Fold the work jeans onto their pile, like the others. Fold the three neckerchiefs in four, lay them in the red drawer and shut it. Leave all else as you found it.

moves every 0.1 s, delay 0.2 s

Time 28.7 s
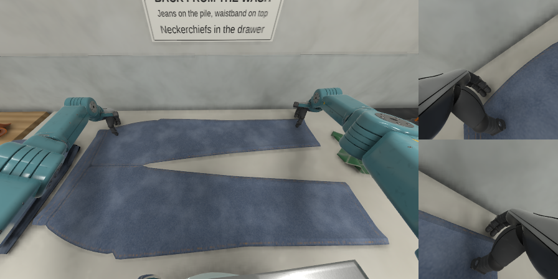C547 R614623393500600500536500593063t515508625i521586625m504586625e588558302 L387623382500600500529500404064t515492624i521414626m504414625e408564288 E494548

R500504500 L500503500
R500504500 L500504500t500500501
R500505499t500499500 L500504500
L500505500
hold
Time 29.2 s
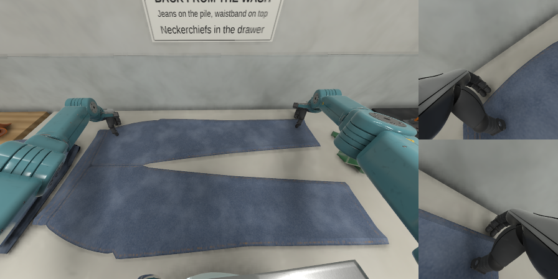C547 R614623393500600500536500593063t515508625i521586625m504586625e585558304 L387624382500600500529500404064t515493624i521414626m504414625e409564289 E494548

hold
Rt500500499i500499500m500499500 Lm500501500
R500504500t500503500i500497500 Lt500499500
R500504499t500501500i500499500 Lt501491500i500505500m500503500
R500504498t500501500i500499500m500499500 L499504500t500498500i500502500m500503500
R500504497t501511500i500493500m500496500 Lt500496500i500503500m500505500
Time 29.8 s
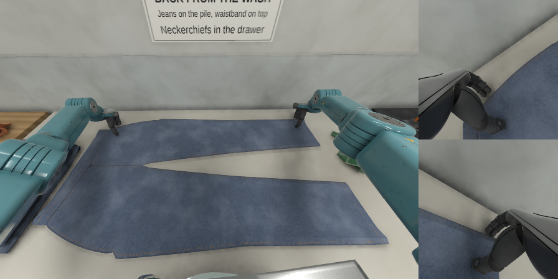C547 R613624393500600500536501593061t515509624i521585625m504585625e585558304 L387623382500600500529500404063t515492625i521414626m504414625e409563290 E494548

R499504498t500503500i500496500m500497500 Lt500496500i500504500m500505500
R499504498t500505500i500495500m500495500 Lm500505500
R500504498t500504500i500496500m500495500 Li500504500m500505500
R500505498t500504500i500495500m500495500 Lt500494500i500505500m500505500
R500505498t500504500i500495500m500495500 Lt500489500i500505500m500505500
